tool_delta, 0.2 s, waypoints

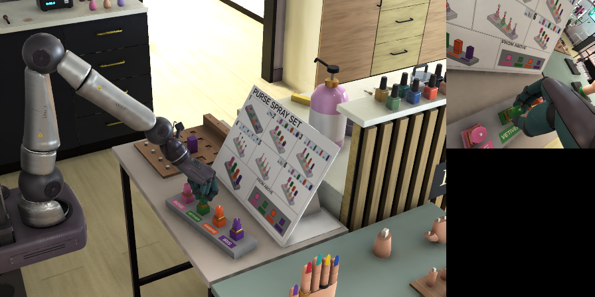R -55 950 1325, -1 100 0, 98 1 -21, 8, tips 14 37 124, 24 62 126, 6 58 124, -10 43 56, -22 42 51. Base. Camera 1033, 0 51 86, 100 -1 0

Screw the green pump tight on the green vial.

R499500500500499548492t505523490i497483494m500493497r500500500l500500500 B500500500
